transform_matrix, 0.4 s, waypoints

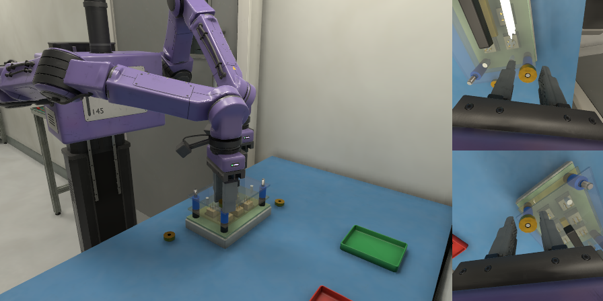R 594 32 110, 0 0 -100, -96 29 0, 39. L 479 172 109, -1 0 -100, -98 19 1, 39. Base. Camera 1050 -369 457, -70 62 -35, 66 75 1
right matrix: -0.290 -0.957 -0.003 0.594 -0.957 0.290 0.003 0.032 -0.002 0.004 -1.000 0.110; gripper: 0.039
left matrix: -0.188 -0.982 -0.005 0.479 -0.982 0.188 0.002 0.172 -0.001 0.005 -1.000 0.109; gripper: 0.039
base: 0.000 0.000 0.000

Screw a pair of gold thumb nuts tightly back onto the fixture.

right matrix: -0.377 -0.926 -0.003 0.594 -0.926 0.377 0.002 0.033 -0.001 0.003 -1.000 0.110
left matrix: -0.274 -0.962 0.000 0.479 -0.962 0.274 0.007 0.173 -0.007 0.002 -1.000 0.109
